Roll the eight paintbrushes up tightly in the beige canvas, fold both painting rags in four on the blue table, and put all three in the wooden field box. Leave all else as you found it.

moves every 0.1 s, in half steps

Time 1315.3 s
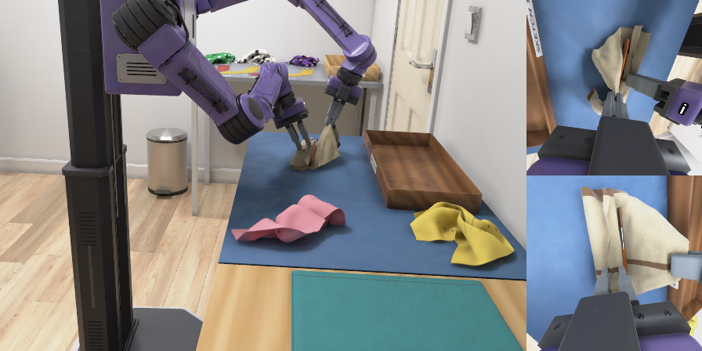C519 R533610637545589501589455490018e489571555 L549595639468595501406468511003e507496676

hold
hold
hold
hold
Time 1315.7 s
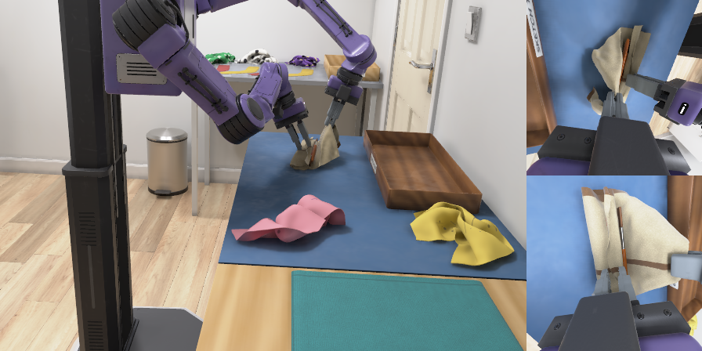C519 R533610637545589501589455490018e489571555 L549595639468595501406468511003e507496676

hold
hold
hold
hold
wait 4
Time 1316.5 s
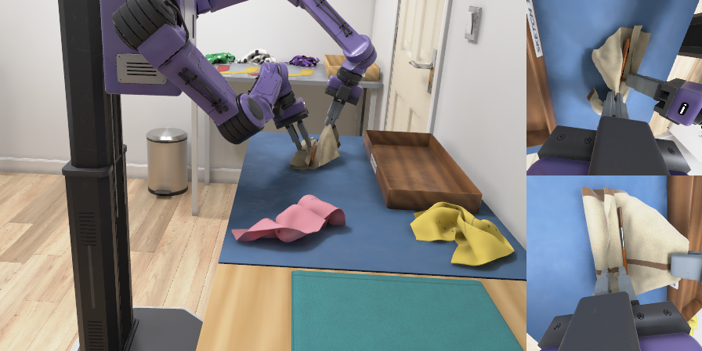C519 R533610637545589501589455490018e489571555 L549595639468595501406468511003e507496676

hold
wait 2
R500504500
R503506500
hold
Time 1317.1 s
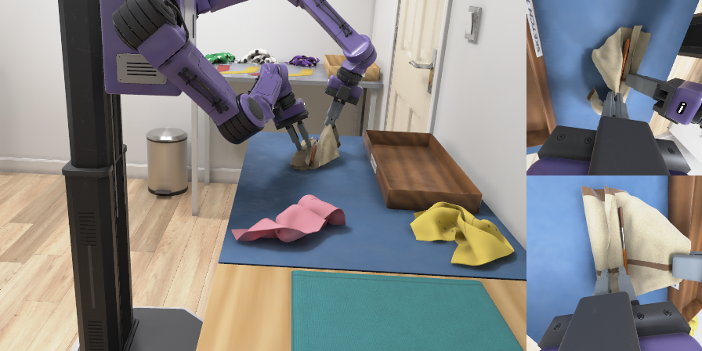C519 R533611637545589501589455490018e489571555 L549595639468595501406468511003e507496676

hold
hold
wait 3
R502500499500500500496
R502502499
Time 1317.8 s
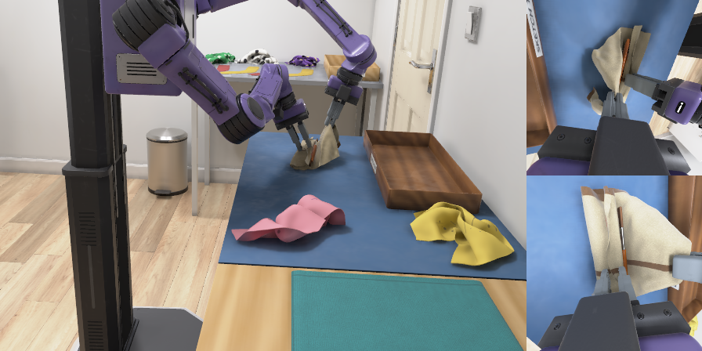C519 R533611637545589501589455490016e489571555 L549595639468595501406468511003e507496676

R503502500500500500495
R503502500
R503502500500500500497
R503502500
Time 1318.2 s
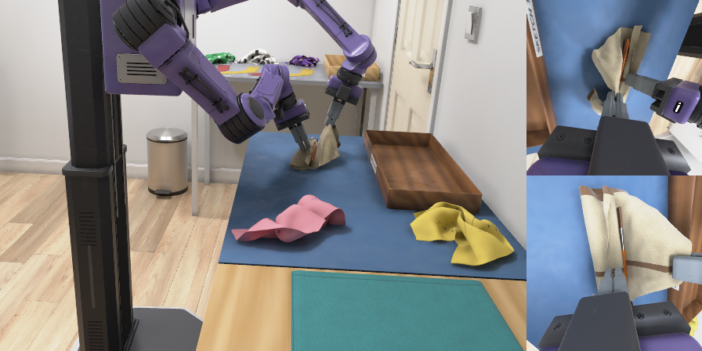C519 R534612637545589501589455490006e489571555 L549595639468595501406468511003e507496676

R503502500500500500497
hold
R502500499
hold
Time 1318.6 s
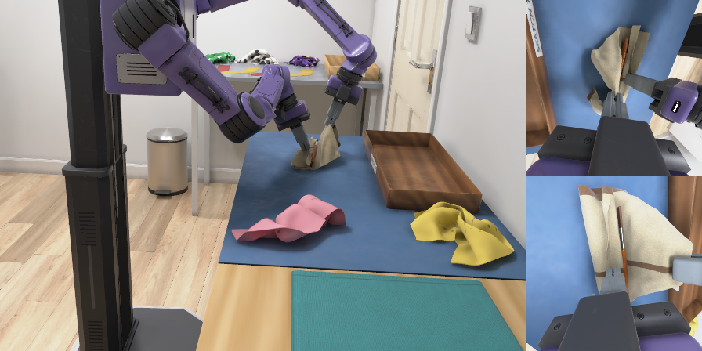C519 R534612637545589501589455490002e489571555 L549595639468595501406468511003e507496676

hold
hold
R500498500
R500496500
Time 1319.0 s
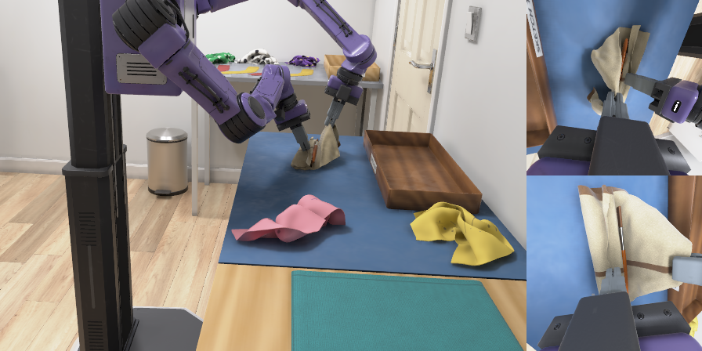C519 R535612637545589501589455490002e489571555 L549595639468595501406468511003e507496676

R498490501500500497500
R497486500
R496482501500500497500
R497480500500500497500e496504501
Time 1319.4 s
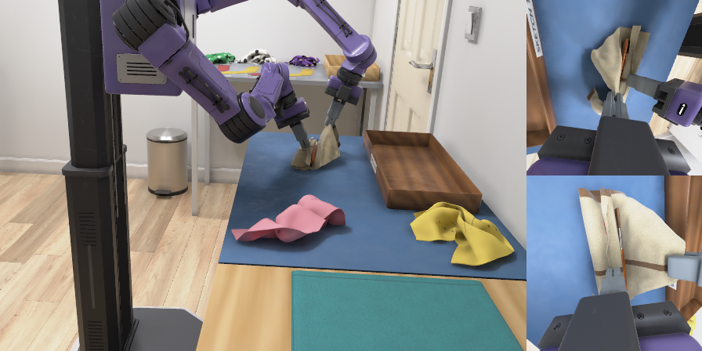C519 R534610637546589501588454490002e489571555 L549595639468595501406468511003e507496676

R496478501499500496500
R496478501
R496478501499500496500
R496478501
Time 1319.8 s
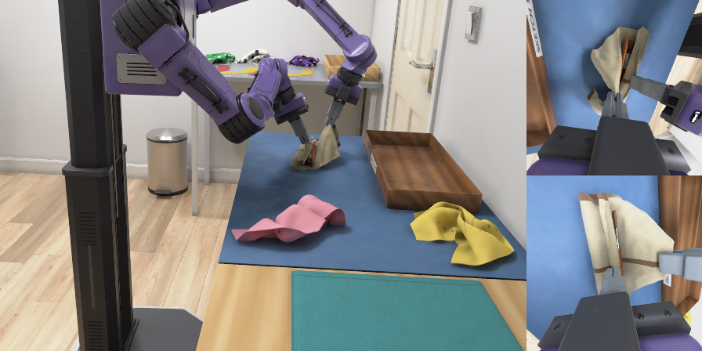C519 R534606637548588501587452490002e489571555 L549595639468595501406468511003e507496676

R496476501499500496500
R494476502499500496500
R494478502499500496500
R494478502
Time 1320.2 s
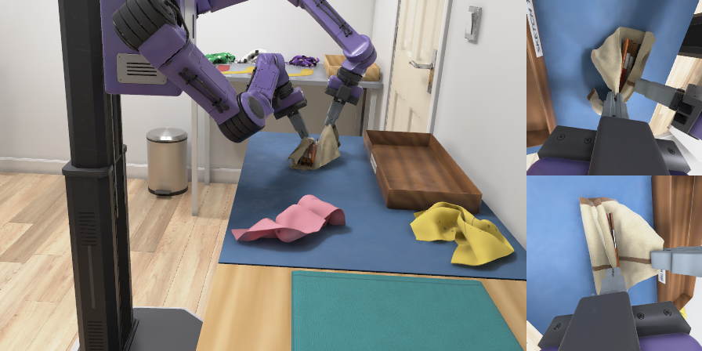C519 R533603637550587501586450490002e489571556 L549595639468595501406468511003e507496676

R494478502502500496500e494504502
R494478502500500494500
R493480501
R494482502499500496500
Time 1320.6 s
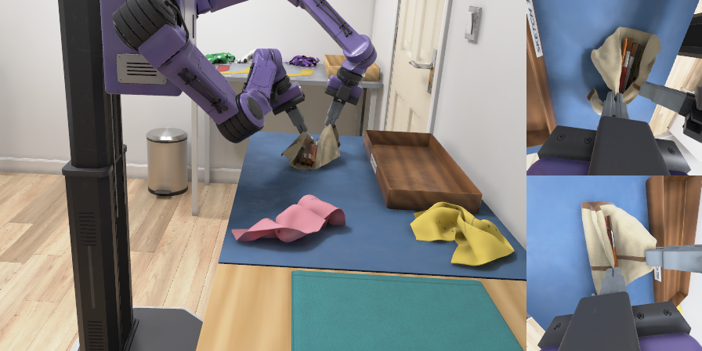C519 R532599637552585501585448490002e488571556 L549595639468595501406468511003e507496676

R496486501
R497490500
hold
hold
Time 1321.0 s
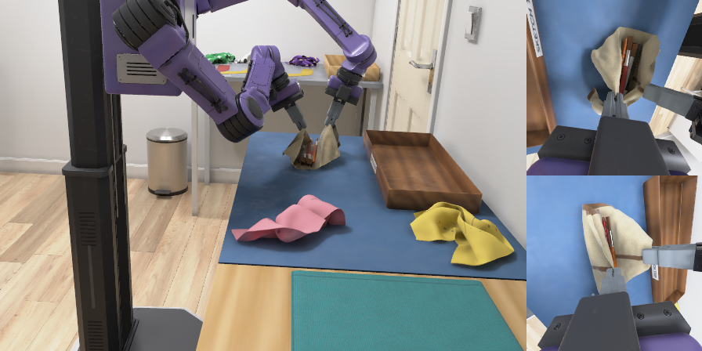C519 R531597638553585501584447490002e488571557 L549595639468595501406468511003e507496676

hold
R500500500
hold
hold
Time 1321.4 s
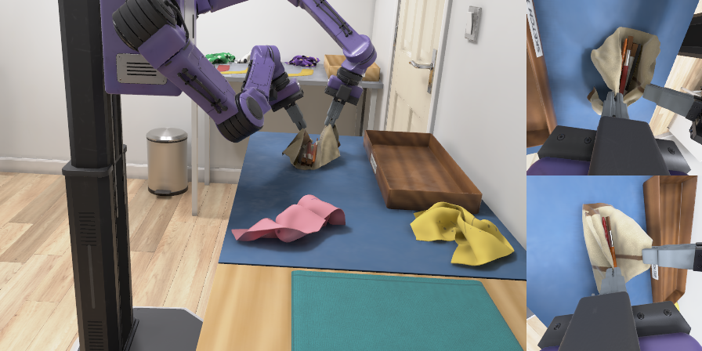C519 R531597638553585501584447490002e488571557 L549595639468595501406468511003e507496676

hold
hold
hold
hold
hold
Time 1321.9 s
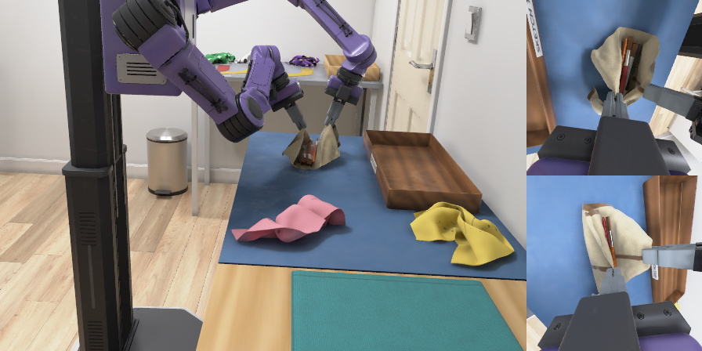C519 R531597638553585501584447490002e488571557 L549595639468595501406468511003e507496676

L497498500
R497500500 L494496500
R496500501 L493494501501500502500
R496500501500500497500 L490494501
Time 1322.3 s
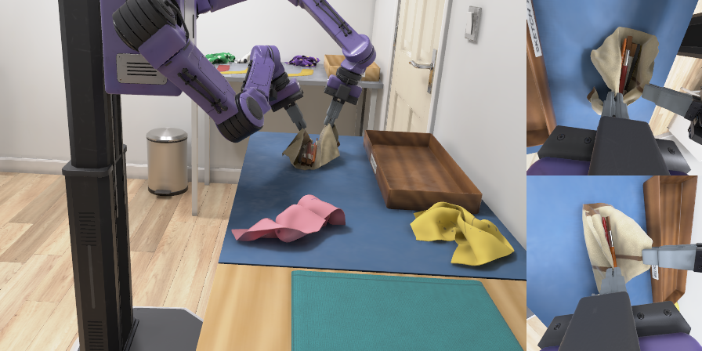C519 R531597638553585501584447490002e488571557 L548595639468595501406468511003e507495676

R496500501 L490492501
R496500501 L487492501500500503500
R494500500 L489490502
R493500501 L487492501500500503500
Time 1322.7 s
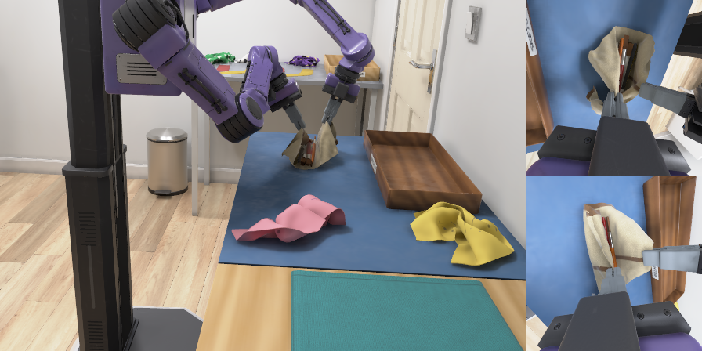C519 R530597638554584501584446490002e488571557 L547594639467594501406467511003e506494677

L487492501500500503500
R496500501 L487492501
R496500501 L487492501500500503500
R494500502500500497500 L487492501
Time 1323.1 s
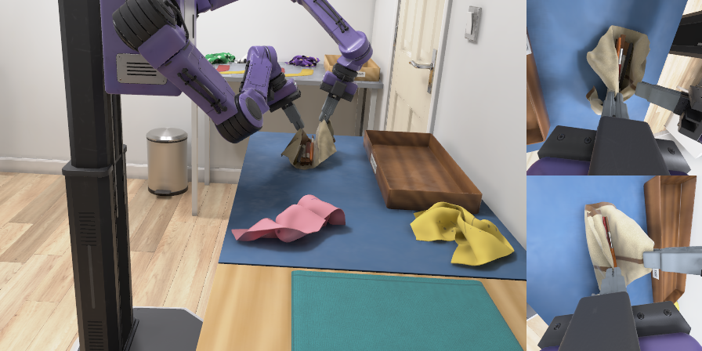C519 R529597638554584501584446490002e488572557 L544592639466594501407466511003e506493677

R494500502 L486492502500500503500
R496502501 L487492503501500504500
R496502501 L487492503
L487492501501500504500
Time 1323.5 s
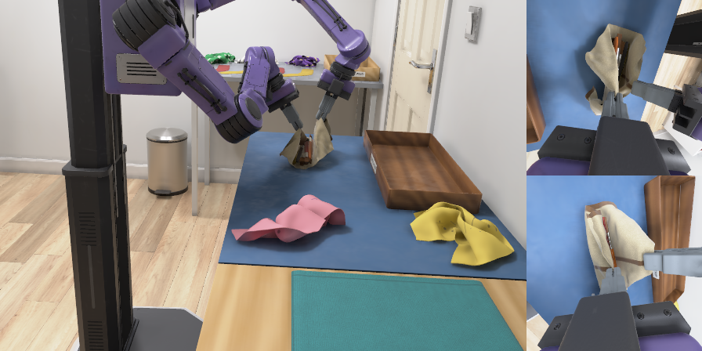C519 R529597638555583501583445490002e487572557 L542591640464593501407464511003e505492678

R496502501499500498500 L487494501
L487494501501500504500
R494502500 L487494501
L487494501500500506500
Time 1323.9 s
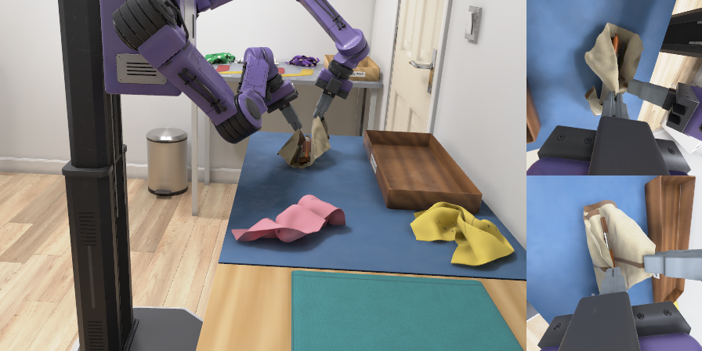C519 R528597638555583501583445490002e487572557 L540590640462593502408462510003e505491678

R497502500502500499500 L490494501
L491496502
hold
hold
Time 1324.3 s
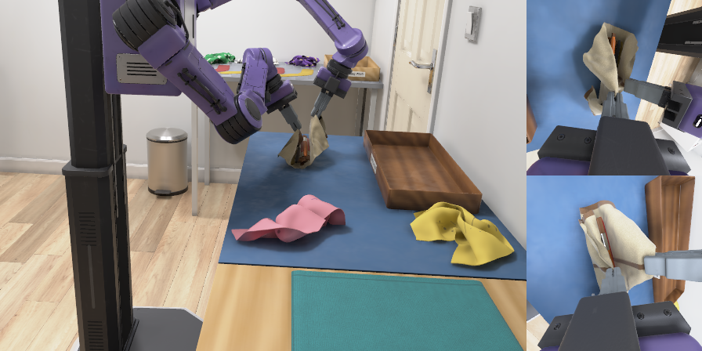C519 R528598638556583501583445490002e487572557 L539589640460592502409460510003e504490679

L499498498
hold
hold
hold
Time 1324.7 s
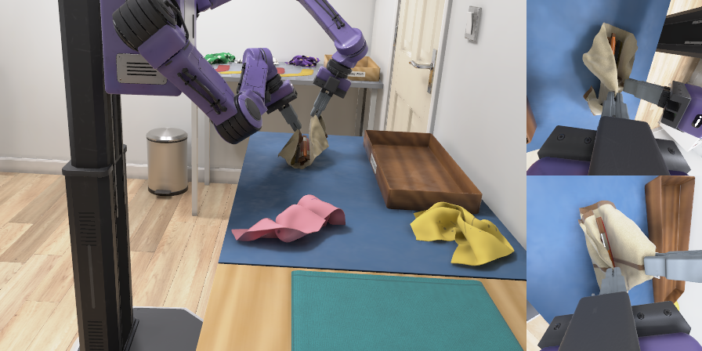C519 R528598638556583501583445490002e487572557 L538589640460592502409460510003e504490679

L500500500
hold
hold
R500500500499500498500
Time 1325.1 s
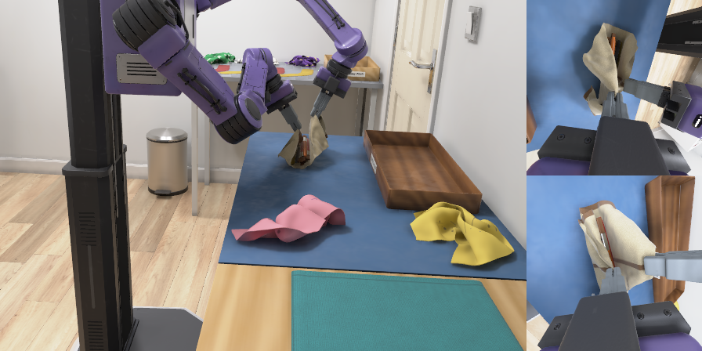C519 R528598638556583501583445490002e487572557 L538589640460592502409460510003e504490679

hold
R506500500500498497500 L502500499
R508500501e500500497 L503502500
R511500498502498496500 L504502499500500503500
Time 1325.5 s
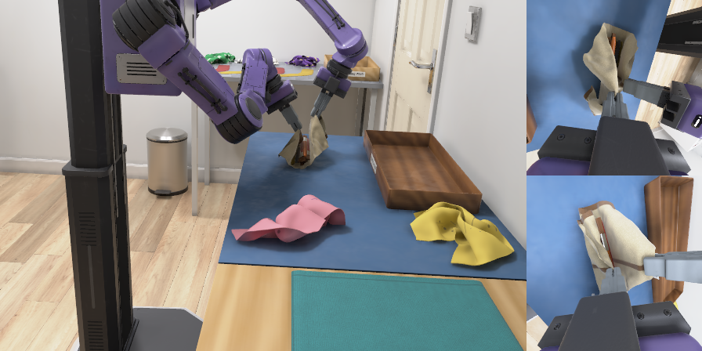C519 R528598639557582501582444490002e488572557 L539589640460592502409460510003e504490679

R511500498 L504502499
R511500498502500496500 L504502499
R513502499 L504502499
R511502501502500496500 L504502499
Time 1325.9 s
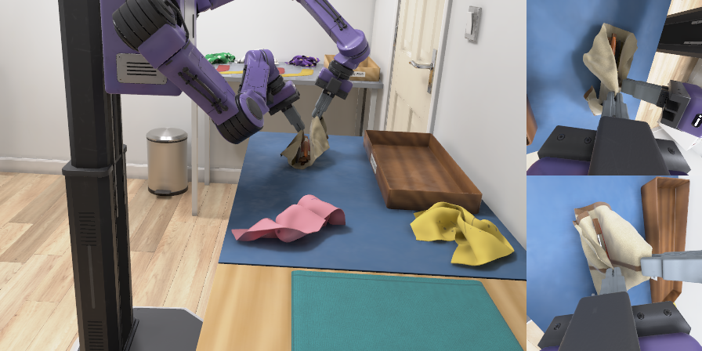C519 R530598638558581502581442490002e488571556 L539590640459591501409459511003e505492678

R510502499502498496500 L504502499501500502500
R510504499500498494500 L504500499
R509506498500498494500 L504500499
R509508498500500494500 L504502499498500501500
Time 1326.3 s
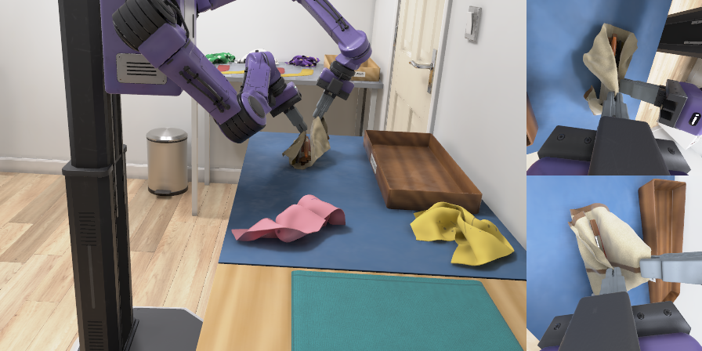C519 R532599638560580503579440490002e489571555 L540590640459591502410459510003e505492677

R507508499500500494500 L503502500
R507510499500500494500 L503502500
R507510499 L503502500501500502500
R506512498502498496500 L504502499
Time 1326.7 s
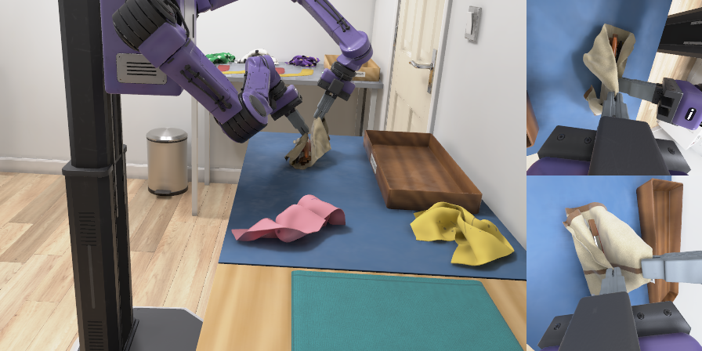C519 R533600638563578503578438490002e490570554 L541590640458591501410458511003e506493677

R504510499502498496500
R504508499
R503506500500500497500
hold
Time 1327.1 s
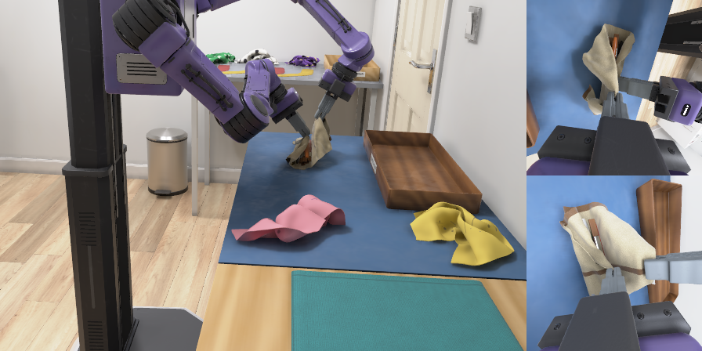C519 R534602638564577504577436491002e491570553 L541591640457590502410458510003e506494676

hold
hold
hold
hold
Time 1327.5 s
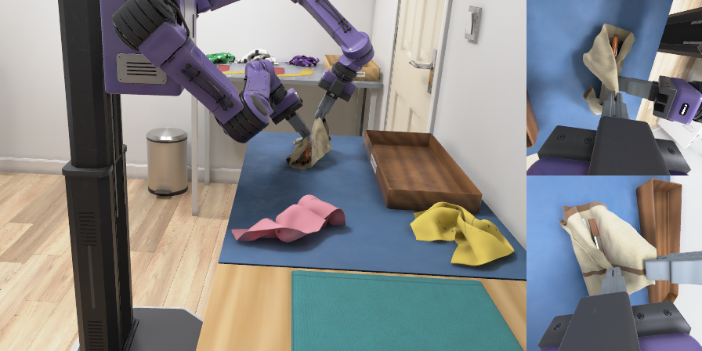C519 R534602638564576504576436491002e491570553 L541591640458591502410458510003e506494676

hold
hold
hold
hold
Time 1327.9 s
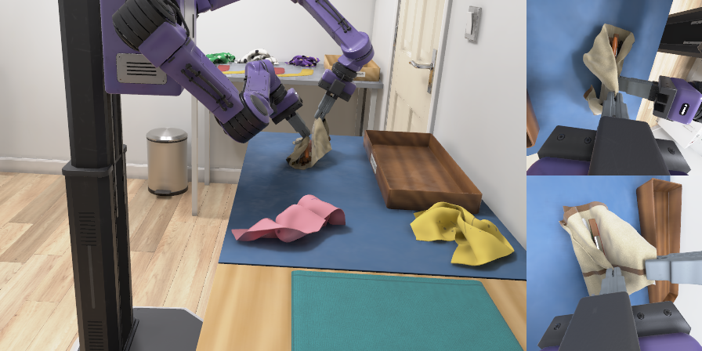C519 R534602638564576504576436491002e491570553 L541591640458591502410458510003e506494676

hold
hold
R503504500
R507508499
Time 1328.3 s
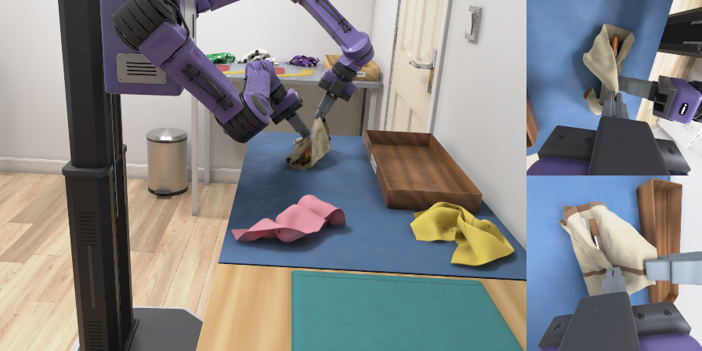C519 R535603638564576504576436491002e491570553 L541591640458591502410458510003e506494676

R509512498
R509512498500500500505
hold
R504504499500500500506
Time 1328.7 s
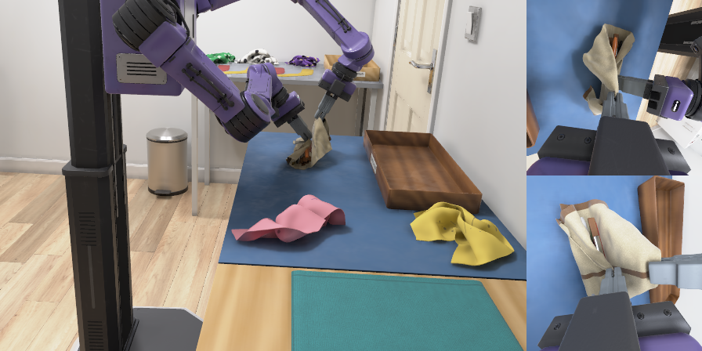C519 R536604638564576504576436491009e491569552 L541591640458591502410458510003e506494676

hold
R500500500500500500497
R494494500
R487488501500500497507e491510502
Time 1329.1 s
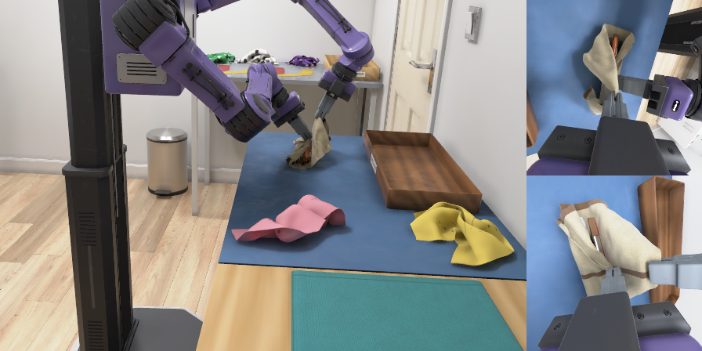C519 R536604638564576504576436491005e492569552 L541591640458591502410458510003e506494676

R474478504
R464470505499500496500
R457472506493494495500 L500498500
R459478504488488495500
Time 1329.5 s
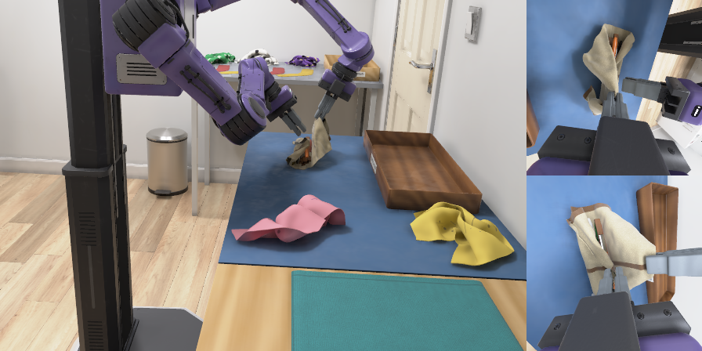C519 R531600638566575504575434492008e489571553 L541591640457590502410458510003e506494676

R466490506478480496500
R473496505472474498503e498498513
R480500504467470499500e499496511
R481502503467470499500
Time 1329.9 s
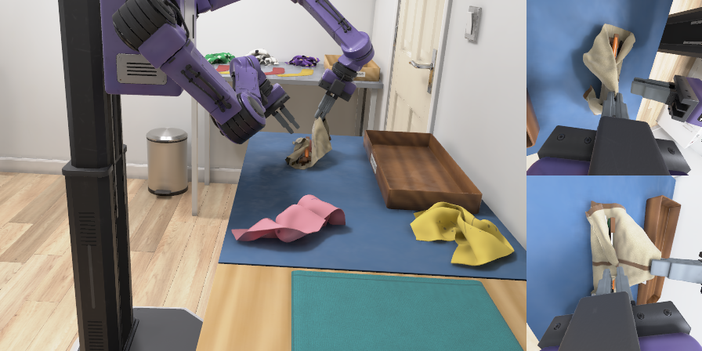C519 R525599639567574502573434515011e489571555 L541590640458591502410458510003e506494676

R483502502467470499500
R483504502467470499500
R484504500466470500500
R486504502467470502503 L500500500
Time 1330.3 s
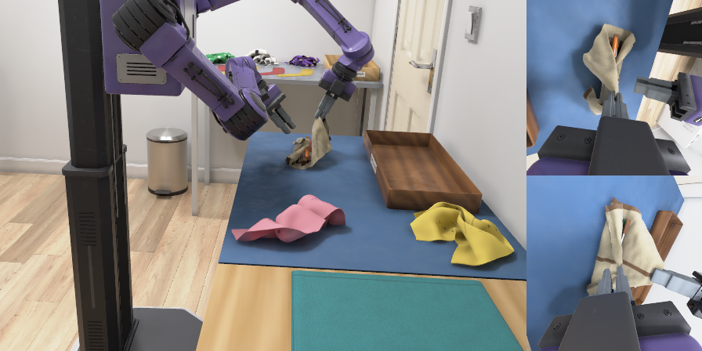C519 R522600639567574499568438540011e490569556 L541591640458591502410458510003e506494676

R486504502467470502500
R489506502469470501500e505492509
R489508502467470499500
R490506501467470499515
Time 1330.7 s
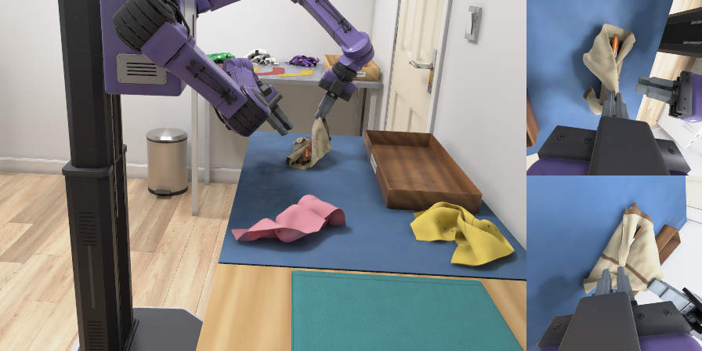C519 R521601640567574498560447560014e491568558 L541591640458591502410458510003e506494676

R490506501467470499500
R490508501467470499514
R493508501467472499500
R493510501467472499514e505490509
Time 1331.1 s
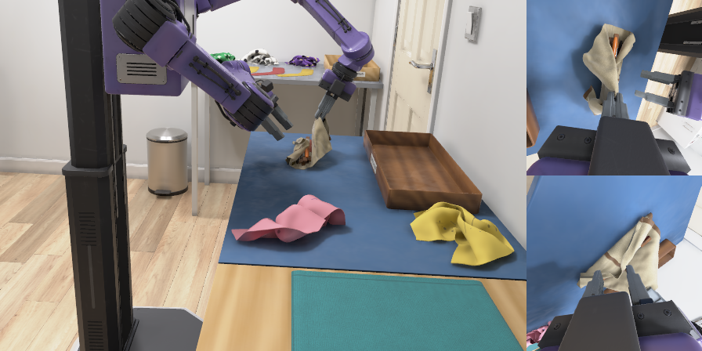C519 R519602640569572495547460578043e493565559 L541591640458591502410458510003e506494676

R493514501469470501500e505490509
R493520501467470502514e505490506
R494528500467470502500
R494538500467470499514
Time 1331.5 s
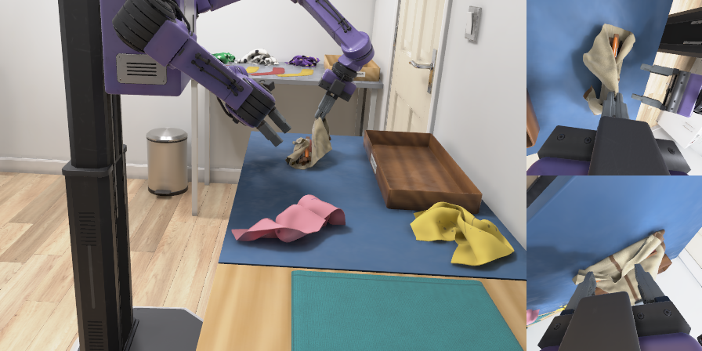C519 R518606640570571493531479593084e494563561 L541591640458591502410458510003e506494676

R496542498470472499500
R499542498472474501509
R497538500474478501500
R499532498480482501500e498498507
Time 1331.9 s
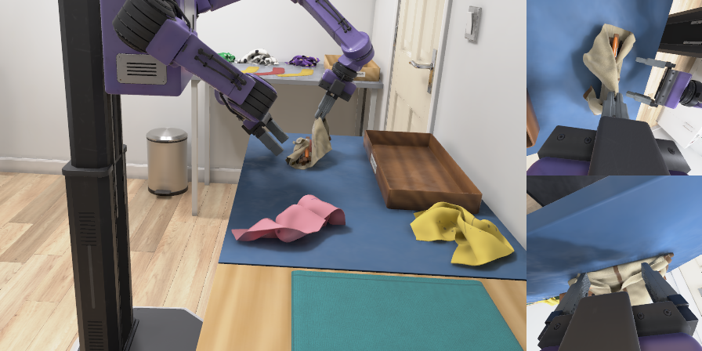C519 R517613640571570492516495599094e495561563 L541591640458591502410458510003e506494676

R497522500487486501500
R499514498492490499500
R500508500
hold
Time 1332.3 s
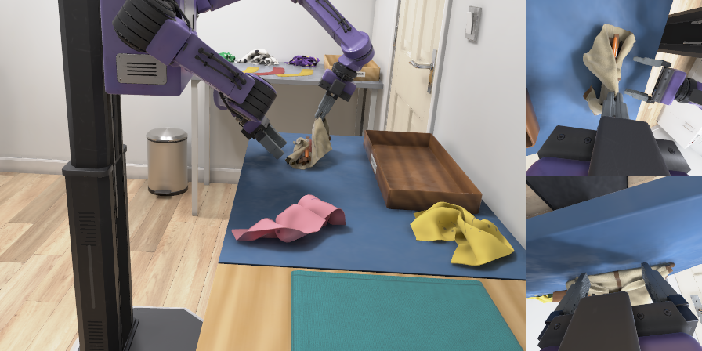C519 R517615640572569492511500599094e495561563 L541591640458591502410458510003e506494676

hold
hold
hold
hold
R500494500500500500495
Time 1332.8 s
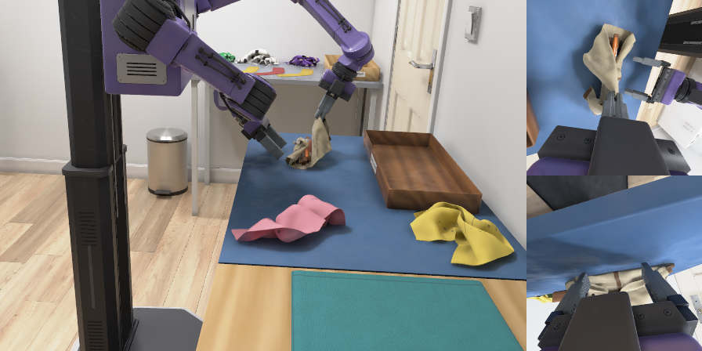C519 R517615640572569492511500599094e495561563 L541591640458591502410458510003e506494676

R498486501
R498474501500500500495
R500466503501502502500
R500470503507506502495
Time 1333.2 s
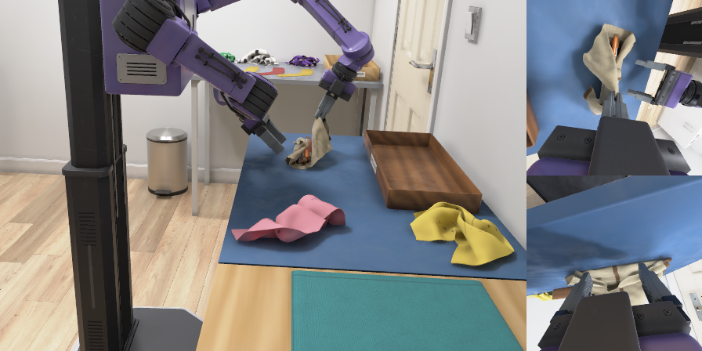C519 R517611640572569492511499599079e495560563 L541591640458591502410458510003e506494676

R501478504513512502500e497506497
R500488503520518501495e493512495
R500490503525522502500e492514494
R500492503530526503495e493512492
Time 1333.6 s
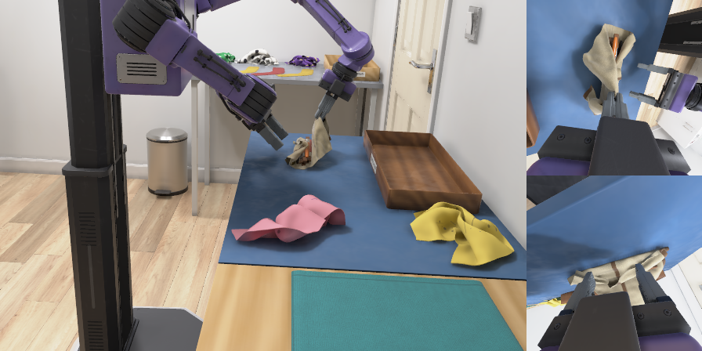C519 R517609641570571493520490598074e495561563 L541591640458591502410458510003e506494676

R500492503530526503500e493512492
R500494503530528503495e493512492
R500494503530526503500
R501492504530526503495
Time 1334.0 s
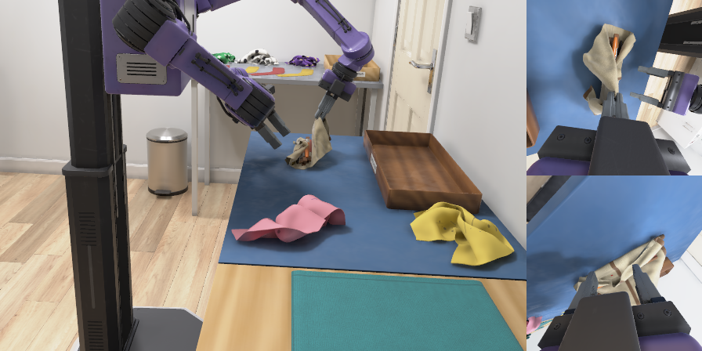C519 R517608641567574495537472589059e494563561 L541591640458591502410458510003e506494676

R501492504531526502500
R500494503530528503495e492514491
R500496503530528503500
R500496503530526503495
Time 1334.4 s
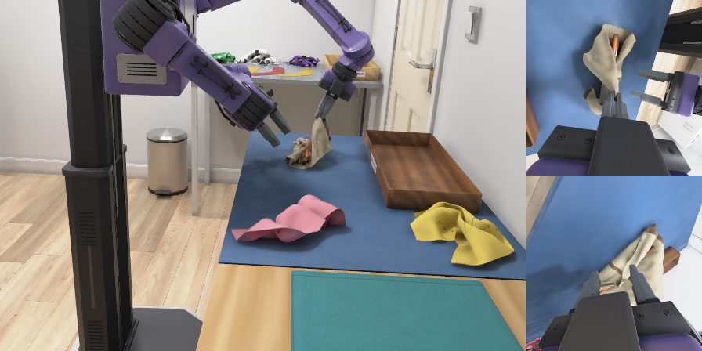C519 R517607642565576498551459576049e493565560 L541591640458591502410458510003e506494676

R501494504531526502500e491514489
R500496503532526504495
R500496503531528505500
R501496502530528503495
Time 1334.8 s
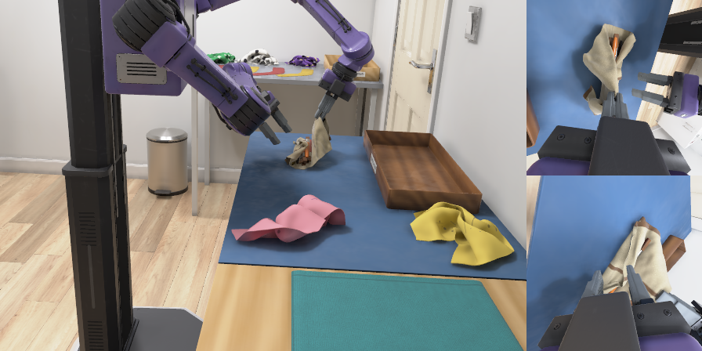C519 R517606643563578502563448558039e491567558 L541591640458591502410458510003e506494676

R501496504530526503500
R502496506530526503496e489514491
R500498506530526503500
R500500506530526503497
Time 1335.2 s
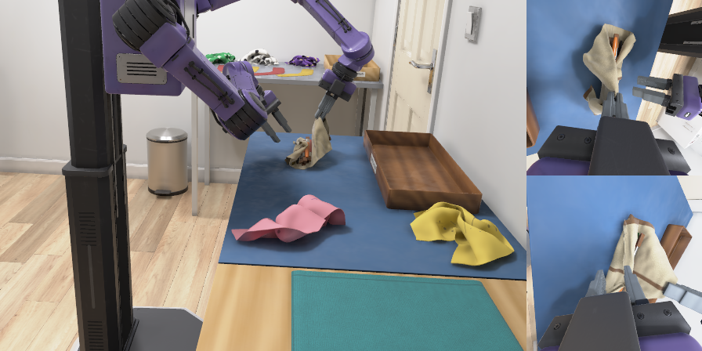C519 R518605644562579506572441537032e490569557 L541591640458591502410458510003e506494676

R501498504531528502495
R502498506531528502500
R501498507530526503497
R501498507530526503500e488514495
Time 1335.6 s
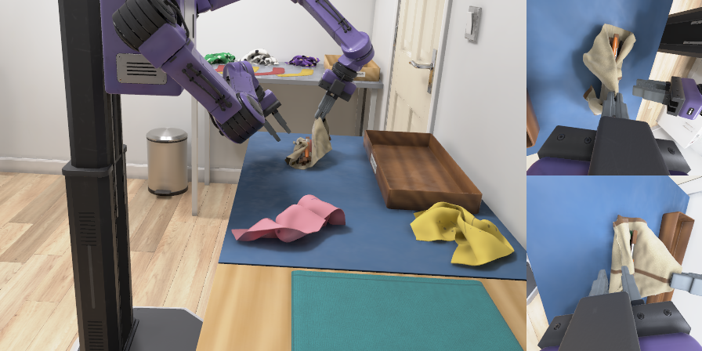C519 R518605644562578509576438517027e488571556 L541591640458591502410458510003e506494676

R502498509530526503497
R502500509531524505500
R503502513531518505500
R510506526531506505500
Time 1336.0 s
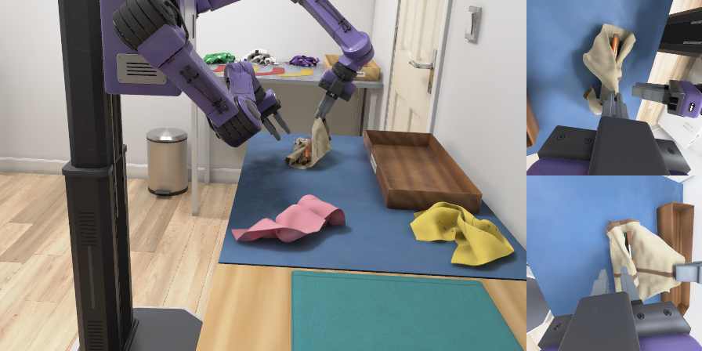C519 R518605646561578516579439493024e487573555 L541591640458591502410458510003e506494676

R516512542531492505496e518490484
R520516554528484505500e522484489
R523520557525482505500e520482496
R520518554521484503500e517482501
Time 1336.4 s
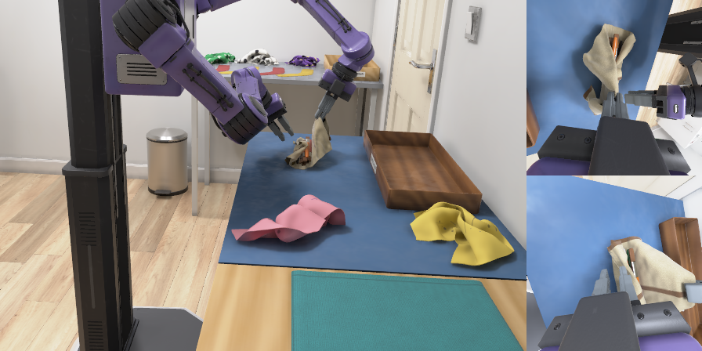C519 R522608655557576532582443490020e490571553 L541591640458591502410458510003e506494676

R518516545517486501500e512484505
R513512534511490501500e508490503
R508508522508492501497
hold
